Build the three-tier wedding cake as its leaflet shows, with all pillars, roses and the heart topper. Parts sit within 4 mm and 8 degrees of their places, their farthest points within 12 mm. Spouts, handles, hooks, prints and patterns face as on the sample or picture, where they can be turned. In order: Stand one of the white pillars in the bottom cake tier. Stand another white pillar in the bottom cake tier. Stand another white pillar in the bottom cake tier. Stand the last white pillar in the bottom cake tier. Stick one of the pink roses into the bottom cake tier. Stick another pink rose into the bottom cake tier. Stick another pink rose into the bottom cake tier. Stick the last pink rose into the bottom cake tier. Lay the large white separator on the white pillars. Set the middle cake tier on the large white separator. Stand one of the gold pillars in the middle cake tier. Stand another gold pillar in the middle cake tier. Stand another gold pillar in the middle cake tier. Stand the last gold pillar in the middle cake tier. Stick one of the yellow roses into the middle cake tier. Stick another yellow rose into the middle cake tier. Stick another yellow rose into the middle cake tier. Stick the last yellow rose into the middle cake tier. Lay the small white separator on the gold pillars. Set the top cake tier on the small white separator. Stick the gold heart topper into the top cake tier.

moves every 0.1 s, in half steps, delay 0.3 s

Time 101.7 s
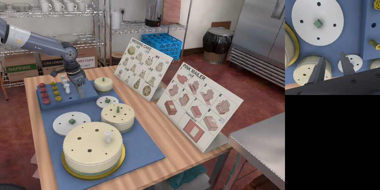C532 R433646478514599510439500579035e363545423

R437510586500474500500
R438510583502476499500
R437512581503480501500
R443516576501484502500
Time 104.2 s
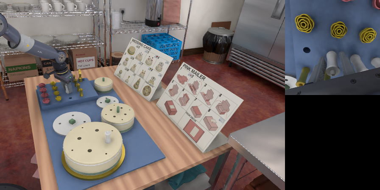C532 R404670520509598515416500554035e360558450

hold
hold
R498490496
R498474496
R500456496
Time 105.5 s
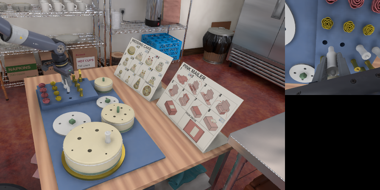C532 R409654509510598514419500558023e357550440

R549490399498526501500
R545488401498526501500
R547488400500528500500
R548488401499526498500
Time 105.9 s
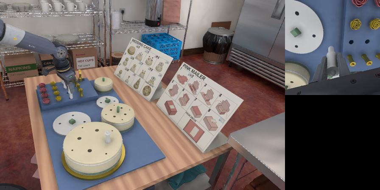C532 R419650487512598513431499572023e358545429

R547490400499526498500
R547488400500526500500
R545488401500526500500
R545488401500526500500
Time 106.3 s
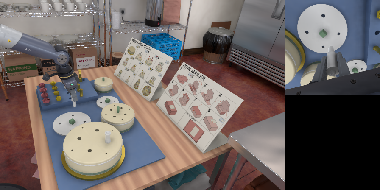C532 R430648466515598509447500585023e359542420

R545488401498526501500
R547488400498526501500
R547490400499528498500
R545490401500528500500
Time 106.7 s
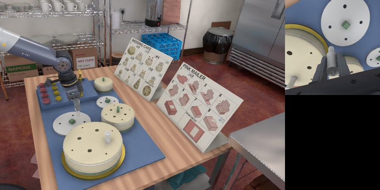C532 R440645445516598507465499594023e361541412

R547490400500526500500
R546490402500522500500
R543492406499518498500
R537500416497514499500
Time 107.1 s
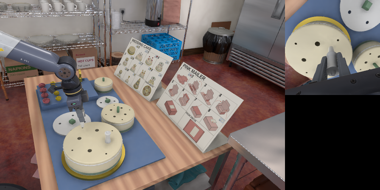C532 R450642424517599503485499599023e365542405

R529508431498508501500
R521516452
R511518472
R503516488
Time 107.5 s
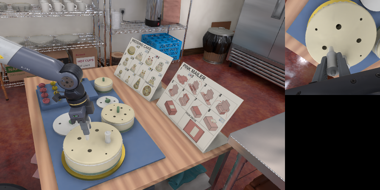C532 R459641405517599500497500600023e371545399

R500508496
hold
hold
hold
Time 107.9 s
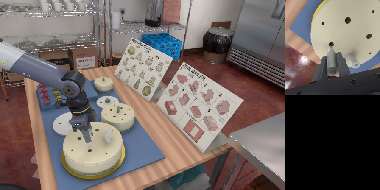C532 R461644400517599500498500600023e374547396

hold
R498502496
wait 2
R500512496502500499500
R501522497504500498500
R499526498
R498526496
R498524496
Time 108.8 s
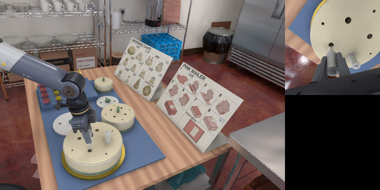C532 R461646400517598501498500600023e375547396

R500524496
R498530496
R498548496
R498558496
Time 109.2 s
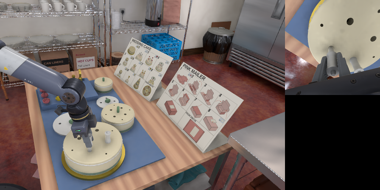C532 R461650400518598501498499600023e377549396

R498560496
R498554496
R498546496
R498536496
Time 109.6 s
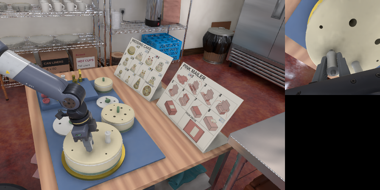C532 R461656400518598502498499600023e379550396

hold
R498522496
R498508496
R498506496
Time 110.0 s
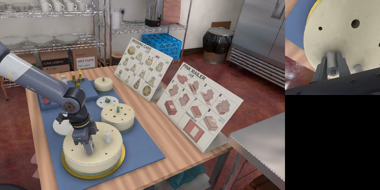C532 R461659400519598501498499600023e381552396

hold
hold
R498506496501500502512
hold
R498504496
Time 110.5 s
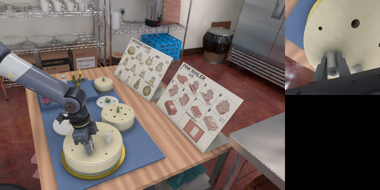C532 R461659400518598501498499600023e380552396

hold
R498490496
R499474498
R499452498
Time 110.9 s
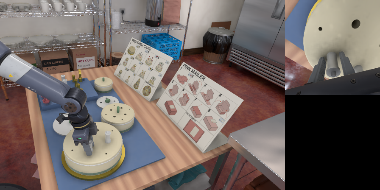C532 R461659400517598501498499600035e381552396

R498432496
R495432503
R487448519
R477468544500496500500
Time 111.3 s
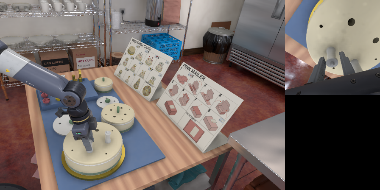C532 R461651400518598501498499600035e378550396

R463486571500492500500
R454500589500486500500
R450508595500478500500
R448510596500474500500
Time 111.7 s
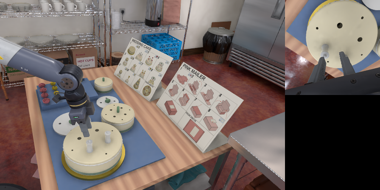C532 R458640408518598501496499600035e371545398

R448510596503474501500
R450512595503474501500
R451512597500472500500
R449510598500472500500
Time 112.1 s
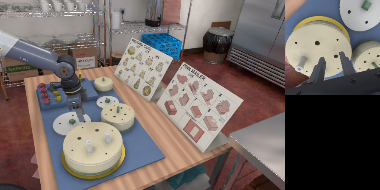C532 R447642429518598504480500598035e364542405

R448510598501472502500
R450510595501474502500
R450510595503474501500
R449510598502472499500
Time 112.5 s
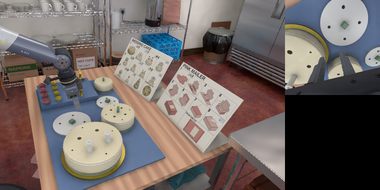C532 R436644451516598507460500592035e360541412

R449510598500472500500
R448508596501474502500
R448510596503474501500
R450508595502472499500
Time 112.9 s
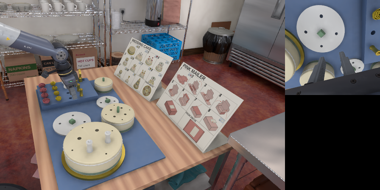C532 R426646473515598510442500582035e357542420

R450510595500472500500
R448510596500474500500
R448510596501474502500
R449508593503474501500
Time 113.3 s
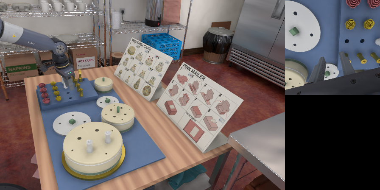C532 R415648495512598512427500568035e356544429

R449510593502478499500
R451514588502484499500
R459522575500490500500
R471536551
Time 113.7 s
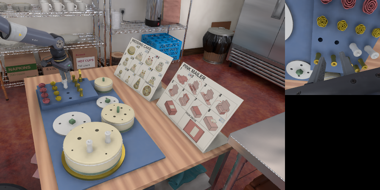C532 R404650517509599515415500553035e355549440

R486554527503498501500
R495562507
R499560498
R498552496
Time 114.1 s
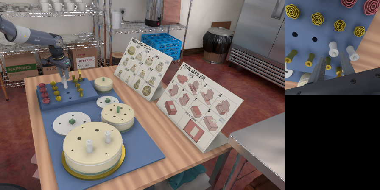C532 R397656532508599514412501547035e354557452

R498538496
R498522496
hold
hold
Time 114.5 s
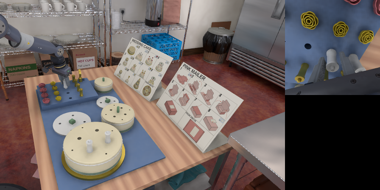C532 R396668533508599515412500547035e356562456

hold
hold
hold
R500498496
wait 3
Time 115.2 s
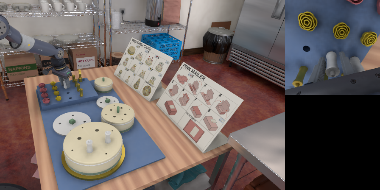C532 R396670533508598516412500547035e357563457

R498500496500500500465
hold
hold
hold
hold
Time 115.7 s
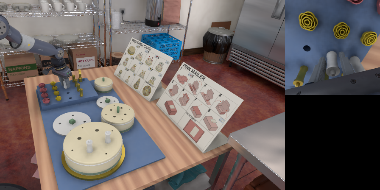C532 R397670533508598515412500547028e357563457

hold
R500490496
R500474496
R500454496
R501440493
R511442477500502500500
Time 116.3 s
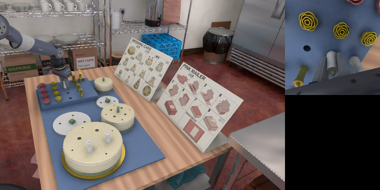C532 R397669533508599515412500547023e357563457

R527454454500504500500
R542468431500508500500
R552478415500516500500
R557482406500522500500
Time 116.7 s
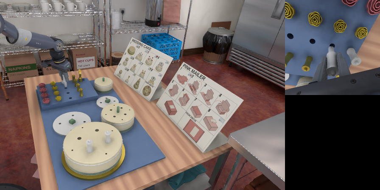C532 R398658531508598515412500547023e355558452

R559486405500524500500
R561486404500526500500
R560488407500526500500
R559488405499526498500
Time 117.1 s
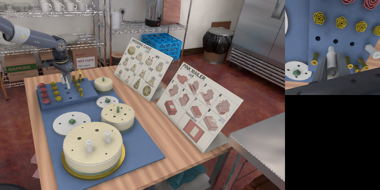C532 R408652514510598515418500557023e357551442

R557488406497524499500
R559486405498524501500
R561486404500526500500
R559486405500526500500
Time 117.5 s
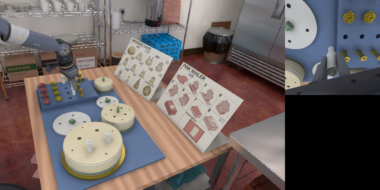C532 R421649494512598513430500572023e360547431

R559486405500526500500
R557488406500524500500
R557488406499524498500
R559488405499526498500
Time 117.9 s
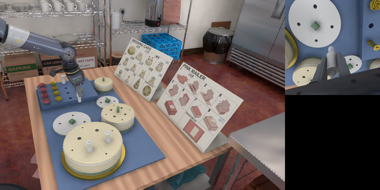C532 R434646474514599510445500584023e363545423

R557488406500526500500
R557488406500524500500
R556490409500520500500
R549498421500514500500
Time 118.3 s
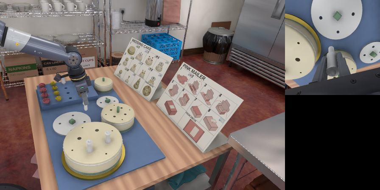C532 R447643455516598507462500593023e367545416

R538508435
R527514454499502498500
R514518473
R506516488
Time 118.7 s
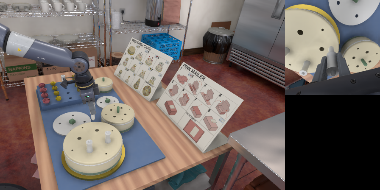C532 R459641436516599505476499597023e373547409

hold
hold
hold
R499510498
